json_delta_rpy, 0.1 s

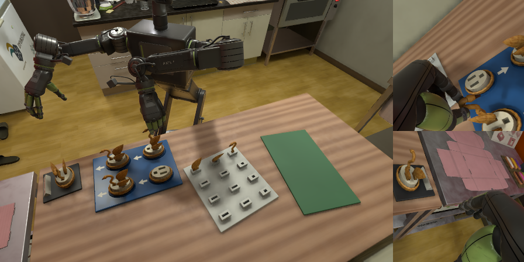R 493 -269 197, 1 0 -100, 100 -8 1, 96, tips 15 -12 123, 21 106 124, 4 106 125, -13 107 122, -28 104 102. L 461 136 170, 1 0 -100, -77 -64 0, 0, tips 15 -38 125, 16 -56 126, 6 -44 67, -10 -42 60, -21 -40 55. Base. Camera 912 444 728, -65 -19 -73, -30 95 2

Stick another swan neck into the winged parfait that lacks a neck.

{"left": {"position": {"x": -1.5, "y": -8.4, "z": -11.4}, "rotation": {"roll": 0.1, "pitch": 0.2, "yaw": -0.2}}}
